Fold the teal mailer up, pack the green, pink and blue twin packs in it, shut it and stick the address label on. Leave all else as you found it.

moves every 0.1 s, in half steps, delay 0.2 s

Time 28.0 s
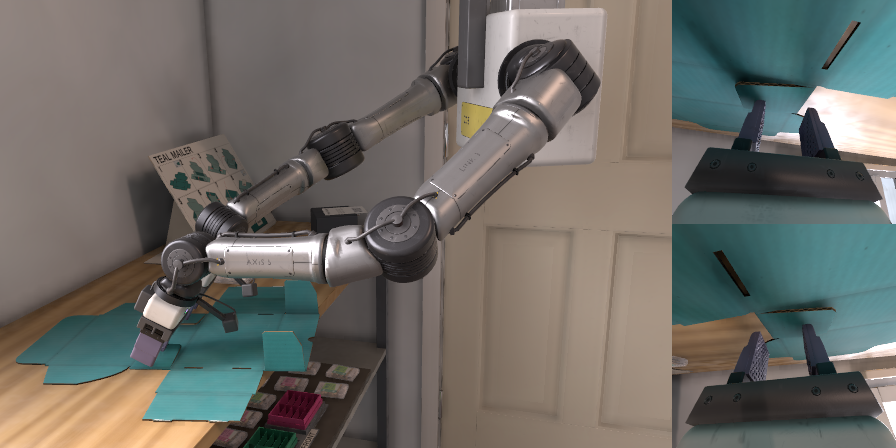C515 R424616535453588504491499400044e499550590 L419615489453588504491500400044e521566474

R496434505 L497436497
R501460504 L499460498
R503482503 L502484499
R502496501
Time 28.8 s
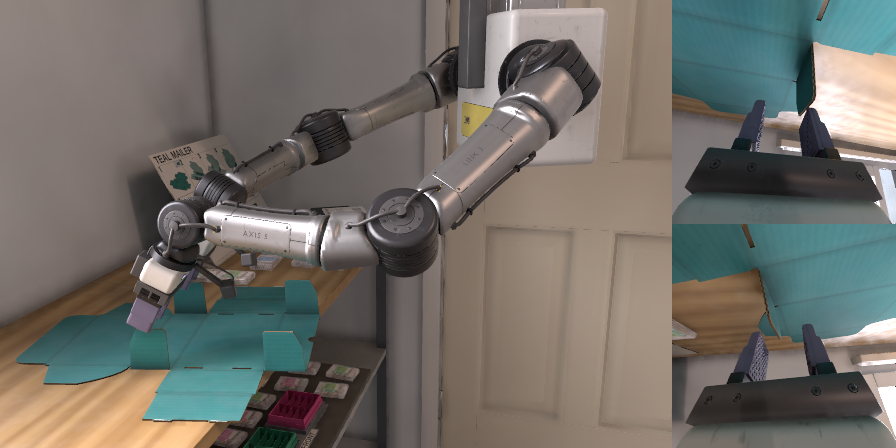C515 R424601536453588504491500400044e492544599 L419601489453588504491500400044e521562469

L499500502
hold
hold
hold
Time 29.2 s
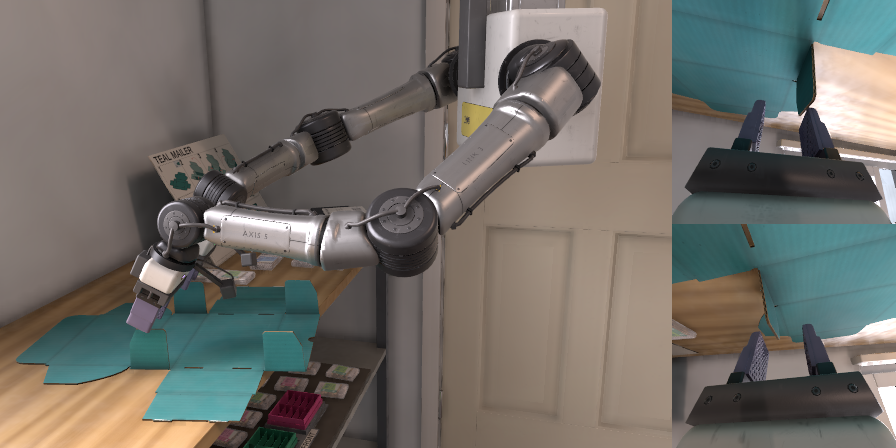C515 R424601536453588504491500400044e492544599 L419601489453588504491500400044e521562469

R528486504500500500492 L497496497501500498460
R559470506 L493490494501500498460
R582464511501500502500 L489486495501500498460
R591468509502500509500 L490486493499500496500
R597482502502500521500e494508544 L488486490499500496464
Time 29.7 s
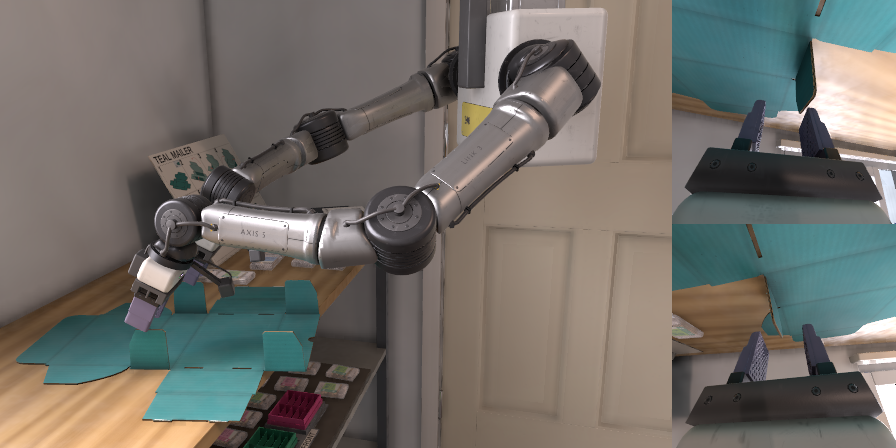C515 R430598536453588504491500400042e490544605 L419600488454589504491500400044e520561470

R598496498503500534500e500512523 L486486490499500496500
R601506497503500540500e506520508 L484492489499500496500
R601506495503500542500e512526493 L482498491
R601506495503500542500e516528480 L483504495
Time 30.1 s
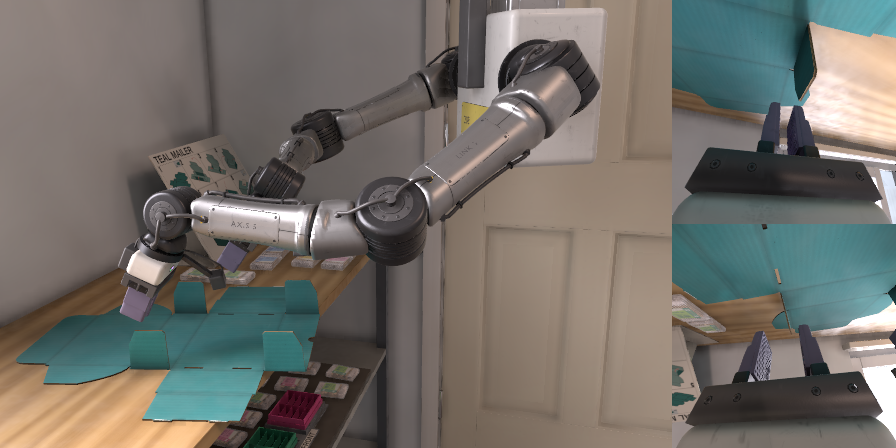C515 R449594537441580506491500400036e489546614 L416597487456590504491500400008e517558471

R599510495503500540500e519528468 L485508496
R584526497502500536500e524534465 L485510496
R561542496502500530500e526536468 L486510498
R527552499501500517500e522532479 L488510499
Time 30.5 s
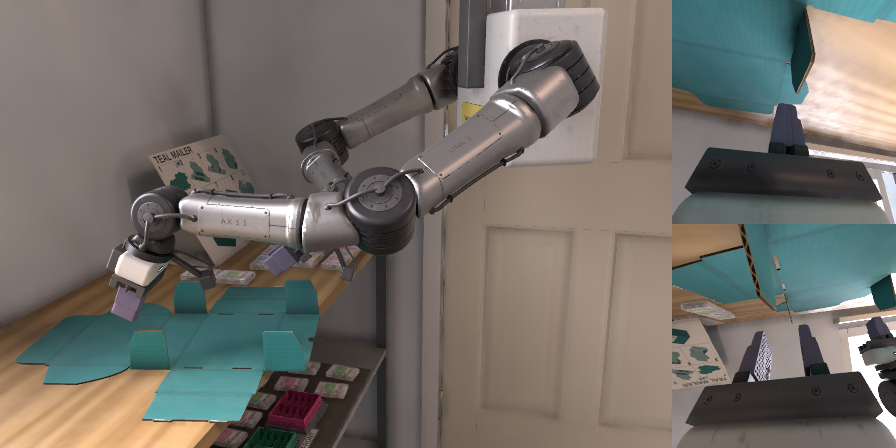C515 R470595536420559507491500400036e492551611 L412598485458591504491500400000e513555474

R502552501e517526490 L490508497
R494534500 L492502500
R496516501500500500500 L496502499
R500504500
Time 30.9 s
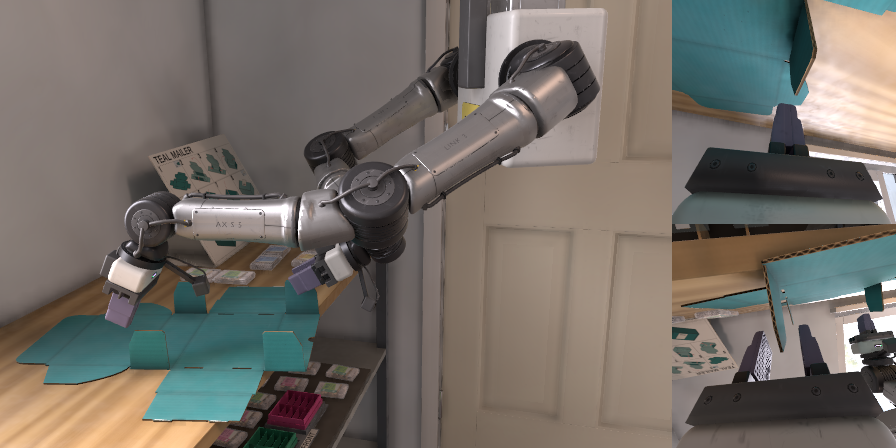C515 R477605536412547508491500400036e496558607 L410600485458590504491500400000e511553478

hold
L500500500
hold
hold
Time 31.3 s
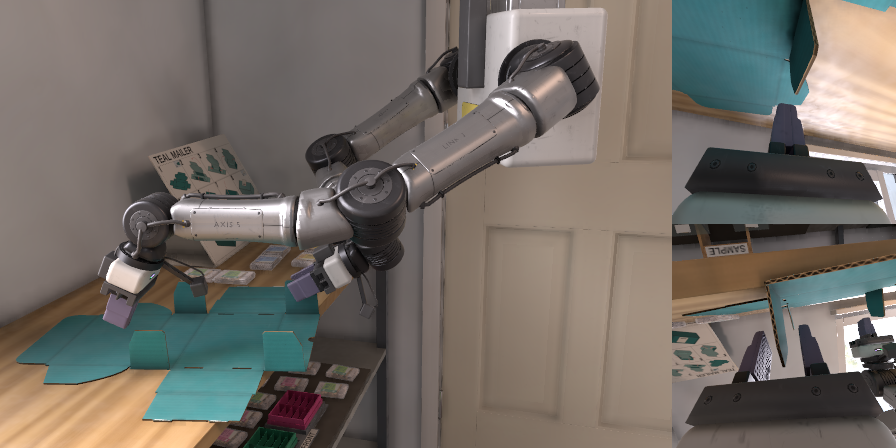C515 R477607536412547508491500400036e497559607 L409600485458590504491500400000e510553478

hold
R490514499 L492526500
R481526501 L484550500
R481526503 L487558503
R487518503 L498548501
R492510498 L502528499
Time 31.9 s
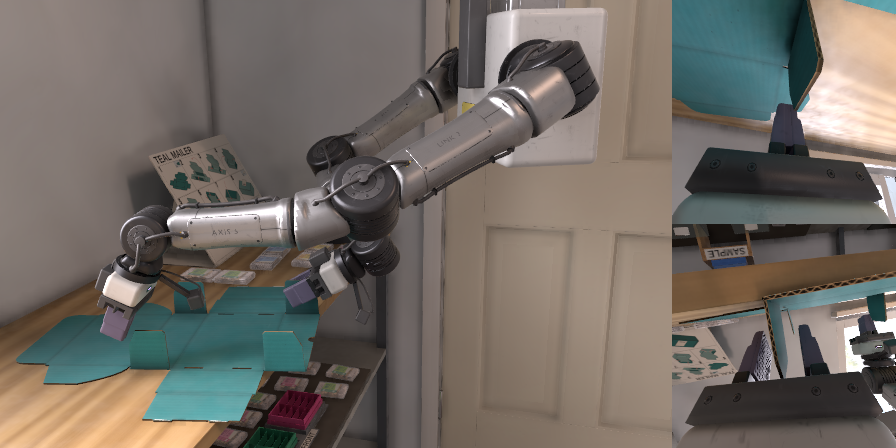C515 R474610536412547508491500400036e498560607 L407606484458591504491500400000e508552482

R499504498
L500500500
R499500502500500500464
hold
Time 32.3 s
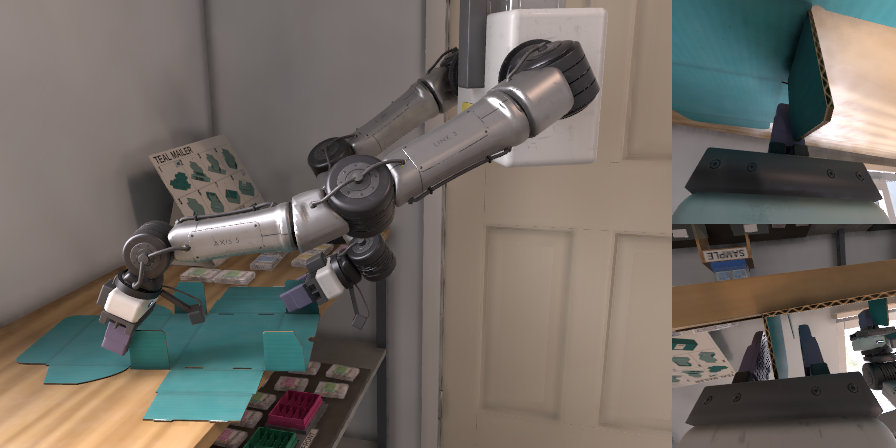C515 R473612536412547508491500400036e498560607 L407611484457590504491500400000e507552487

hold
hold
hold
hold
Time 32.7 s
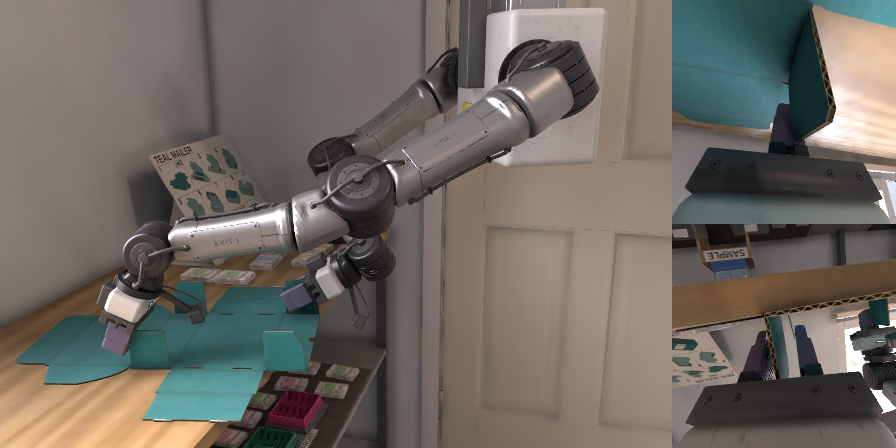C515 R473612536412547508491500400024e498561607 L407611485458590504491500400000e507552486

hold
hold
L502500499
R500500500500504500500 L519500497
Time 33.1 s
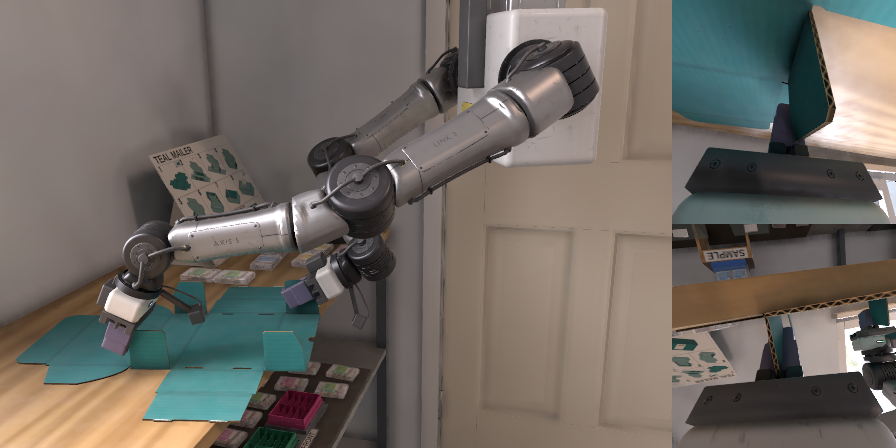C515 R473612536412547508491500400003e498561607 L407611485458590504491500400000e507552486

R500500500500506500500 L537500496
R500500500500508500500 L542494497
R497500503499512502500 L535486500
L531478500
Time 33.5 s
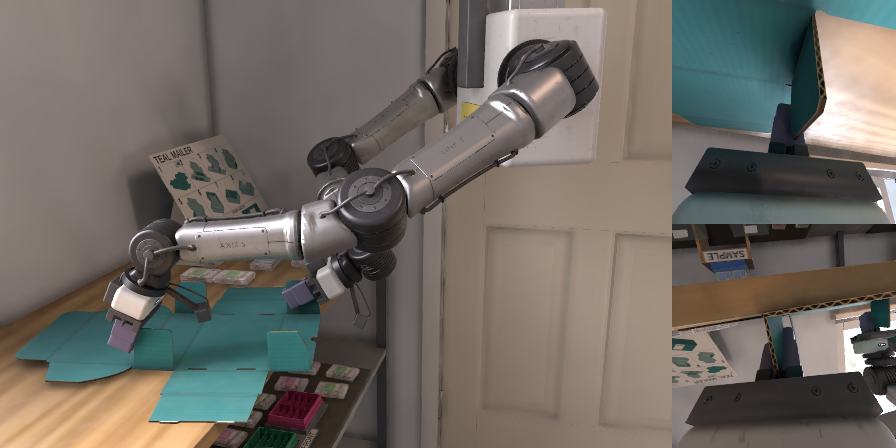C515 R474612535412548507492500400003e498561607 L411610484457590503491499400000e511556481

R492500506499514502500 L532474498
L538472496e531506455
L542474497
R493500504499508502500 L547478496
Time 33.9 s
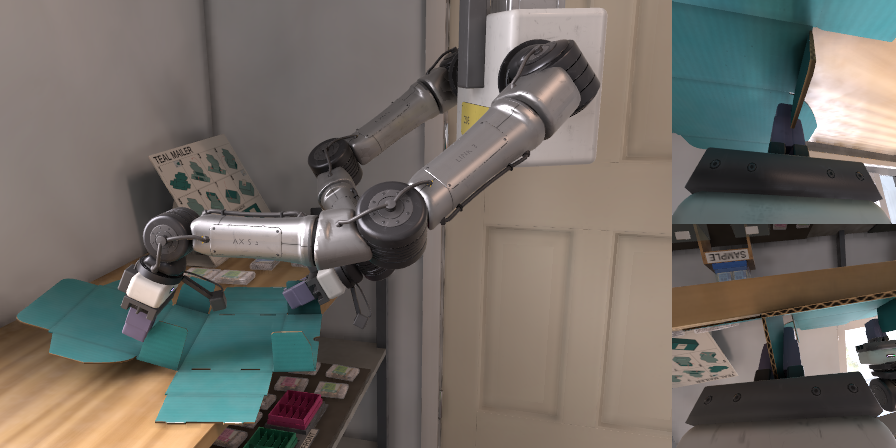C515 R474612535413548508491500400005e499561606 L417605484457590503491499400000e517560473

R493500504499506502500 L548486499
R493500504499506502500 L550490499
R495500503499506502500 L551498502
R495500503499506502500 L551508502
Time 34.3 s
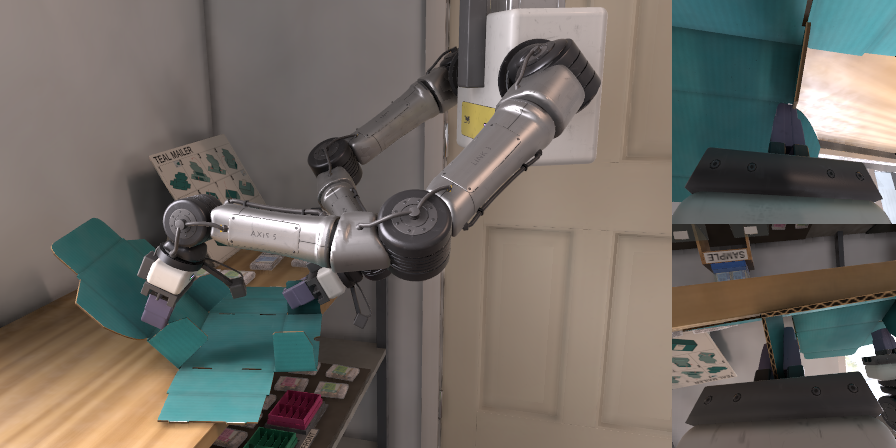C515 R474612535412548507492500400004e498561607 L426600483457590503491499400000e524561464

R495500503501504502500e498496493 L546516500
L540522499
L532524498
L519520499
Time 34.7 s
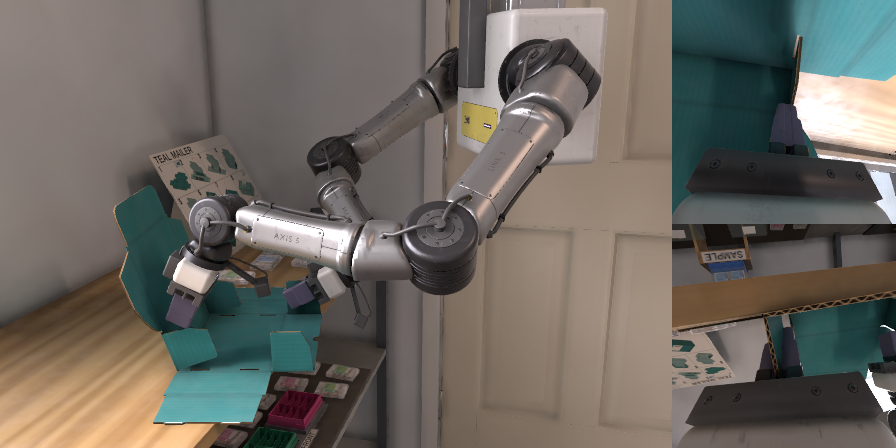C515 R474612535412548506494500400003e498560607 L435600483457590503491499400000e532564458

hold
L499510502
hold
R499500504
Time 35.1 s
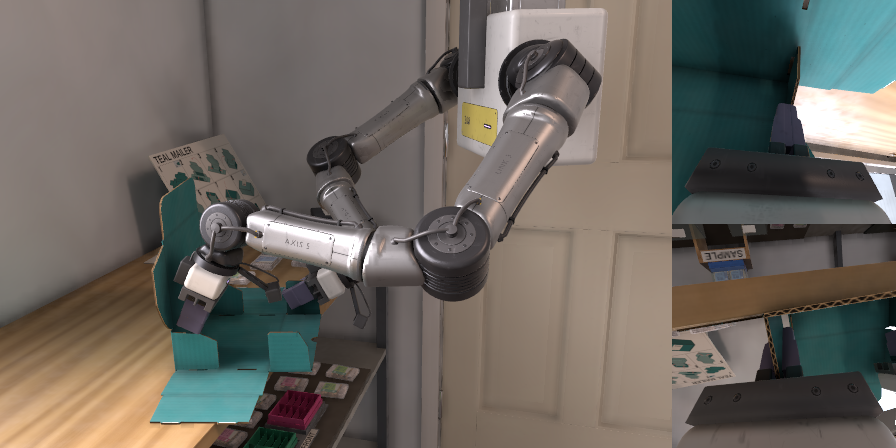C515 R473612535412547506493500400003e498560607 L438602482457590503491499400000e536566455

R497500503500502492500
R494500500498498477500
R490500499498498464500
R490500499497498458500e488486521
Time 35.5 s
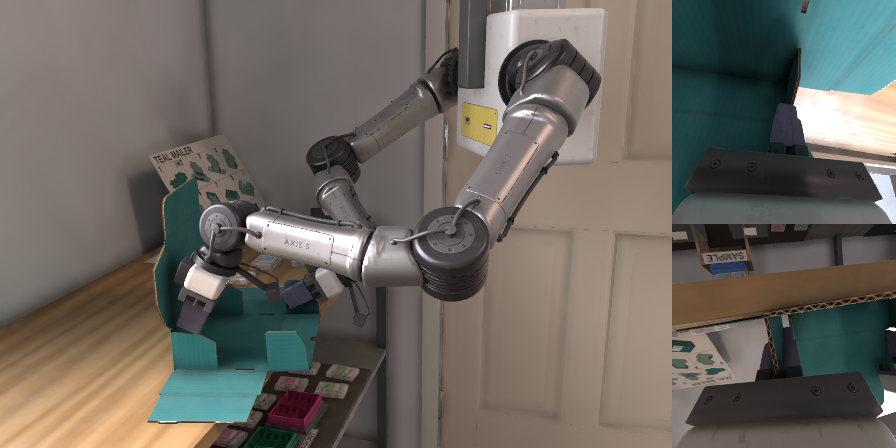C515 R473612535414551506493500400003e498560607 L438602482457590503491499400000e536566456

R490502499497500458500e488486520
R490504499497500458500e489488516
R489506501499500458500
R489506501499500458500
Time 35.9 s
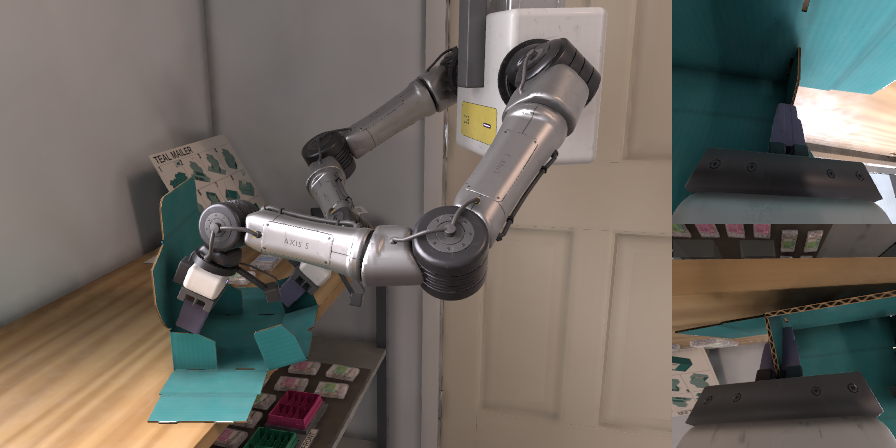C515 R470612535432573504494500400003e495557612 L438602482457590503491499400000e536566456

R491506502497500458500
R491508502497502458500
R492508500497500458500
R492510500499500460500
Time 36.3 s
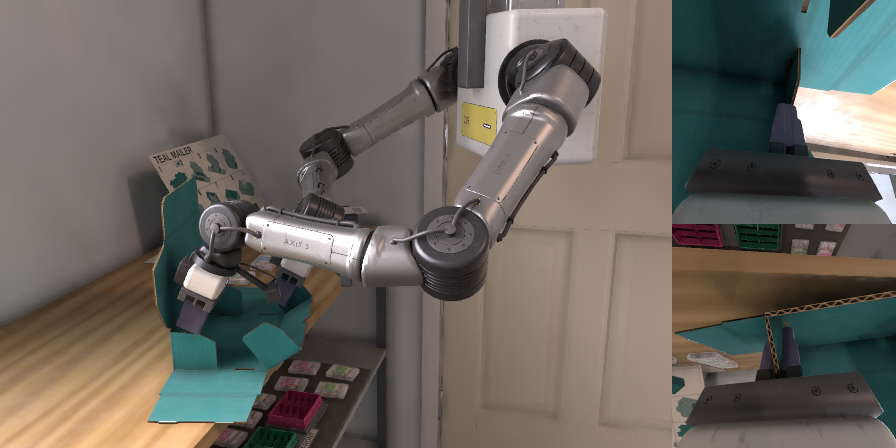C515 R468613536456590503494500400003e494556614 L438602482457590503491499400000e536566456

R494510500499500460500
R494512500497502460500
R494512500497502458500
R496514501499500458500
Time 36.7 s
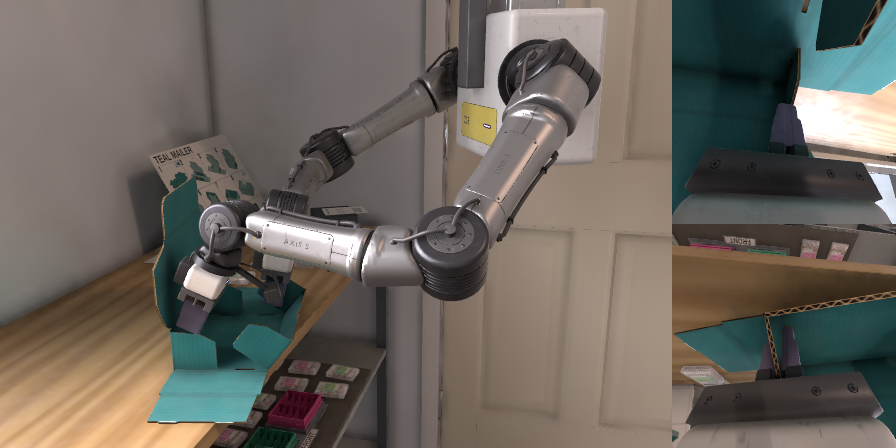C515 R466614536485599501494500400003e494556614 L438602482457590503491499400000e536566456

R496514501500500471528e505496476
R496514501500500492500
R483514501501500513500
R464516502502500530500
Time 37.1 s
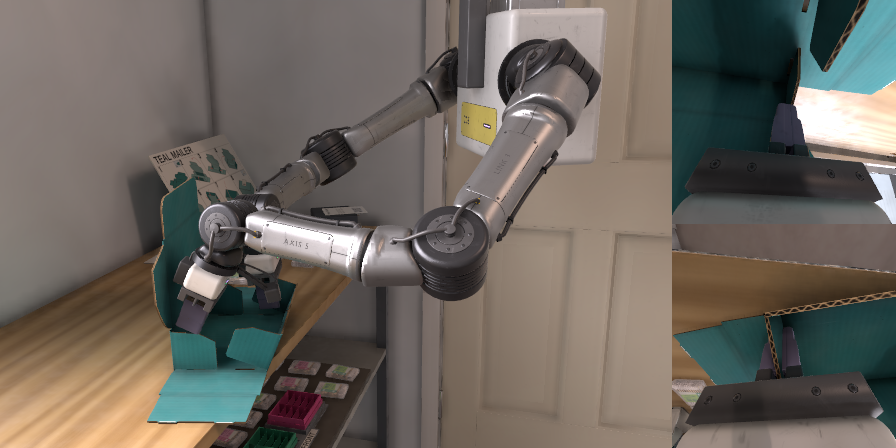C515 R465616536510600499494500400003e495556609 L438602482457590503491499400000e536566456

R451518505502502538500
R455512504501500542500
R463510504503500542500
R469510506503500540500
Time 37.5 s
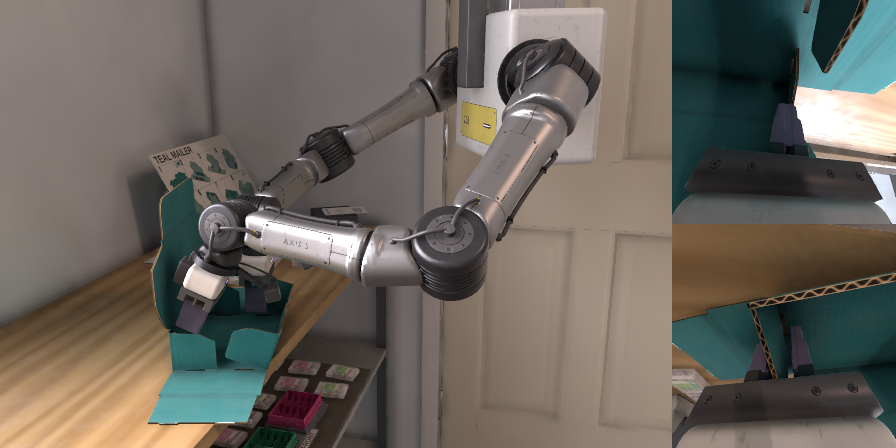C515 R457616536491600500494499400023e494555609 L438602482457590503491499400000e536566456

R478512504502500530500 L504506501
R486516504501500517500 L504502501
R495518505502500509470 L504500501
hold
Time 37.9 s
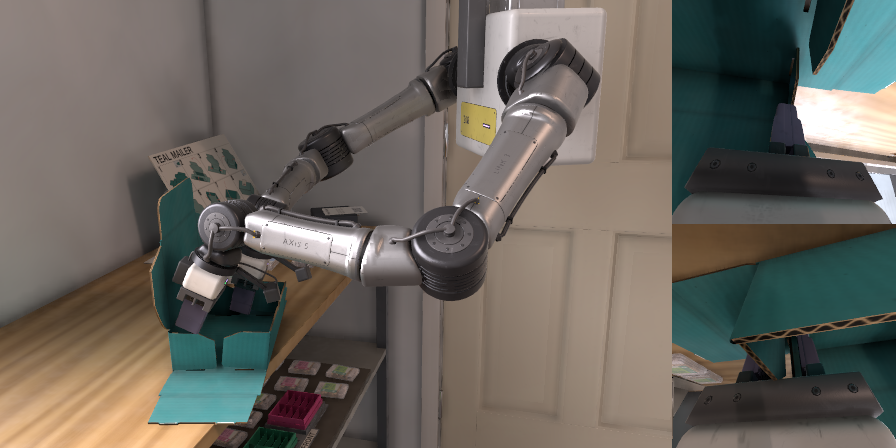C515 R451616536470595501494499400031e494554610 L438602482457590503491500400000e536566456

hold
hold
hold
hold
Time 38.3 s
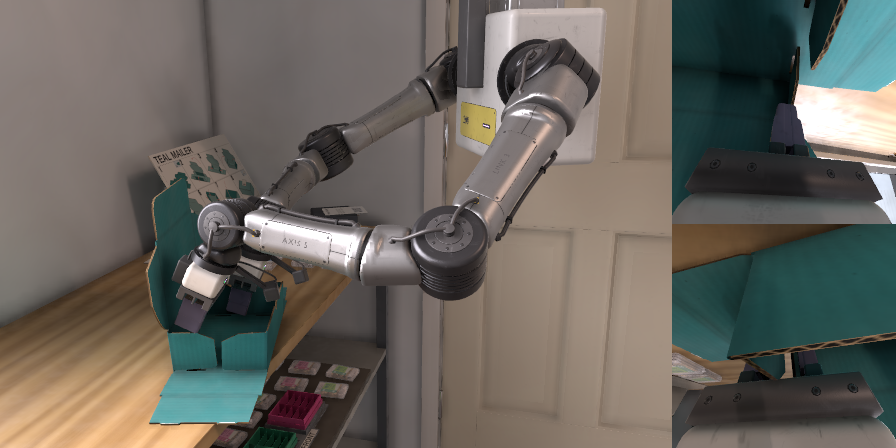C515 R450616536469595502494500400024e494554610 L438601482457590503491500400000e536566456

hold
hold
hold
hold
